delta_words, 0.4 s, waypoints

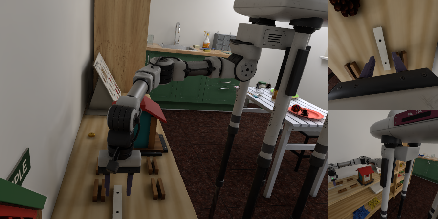R -78 478 584, 0 100 -1, -99 0 -17, 47. Base. Camera 528, 4 35 94, 99 -11 0

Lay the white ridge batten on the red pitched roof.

R down 37 near 1 tipaway 0 close 5 B500500500
